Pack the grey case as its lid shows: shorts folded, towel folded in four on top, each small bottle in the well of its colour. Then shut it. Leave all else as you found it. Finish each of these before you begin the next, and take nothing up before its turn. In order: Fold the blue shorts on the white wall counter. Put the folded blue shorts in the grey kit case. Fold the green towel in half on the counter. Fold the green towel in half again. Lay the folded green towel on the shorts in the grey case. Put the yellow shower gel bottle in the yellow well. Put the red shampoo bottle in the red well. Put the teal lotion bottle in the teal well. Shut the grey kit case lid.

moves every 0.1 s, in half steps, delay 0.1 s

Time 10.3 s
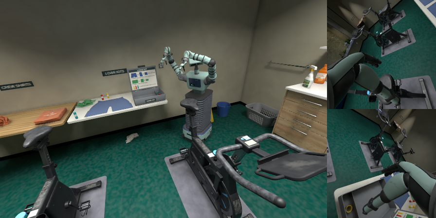C528 R499584724500600500436500423081t513490603i518589604m503590605e526585799 L553595652501600499564500577081t513510603i518411604m503410605e634575643

B488503573
B488502570
B489502566
B490502561
B490502555
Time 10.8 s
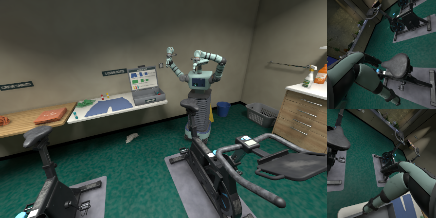C528 R514584695500600500459500409081t513490603i518589604m503590605e519585775 L586595641501600500541500591081t513510603i518411604m503410605e666575655

B491502550
B493502544
B494502537
B495501530
B496501523
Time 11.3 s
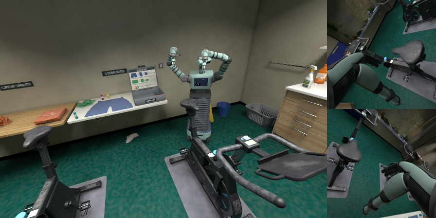C528 R529584679500600500477500403081t513490603i518589604m503590605e519585758 L609595639501600500523500597081t513510603i518411604m503410605e685575667

B497501516
B499500508
hold
B500500501
B499500502
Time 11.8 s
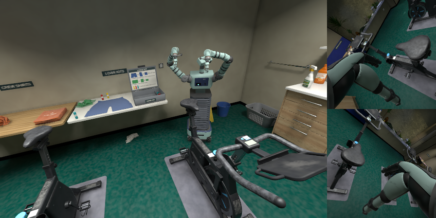C528 R533584675500600500482500402081t513490603i518589604m503590605e519585753 L615595639501600500518500598081t513510603i518411604m503410605e690575671

B499500504
B499501506
B499501507
B499500508
B498500510
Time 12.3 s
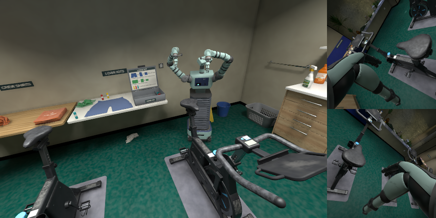C528 R535584674500600500484500401081t513490603i518589604m503590605e519585752 L618595639501600500516500599081t513510603i518411604m503410605e692575673

B498501511
B498501512
B498500513
B498500514
B497501515
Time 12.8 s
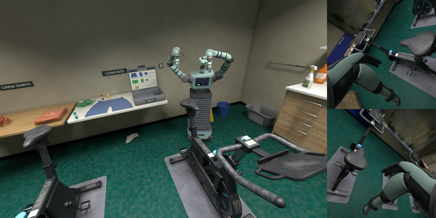C528 R539584670500600500488500401081t513490603i518589604m503590605e520585748 L623595640501600500512500599081t513510603i518411604m503410605e696575677

B497501516
B497501517
B497501517
B497501517
B497500517
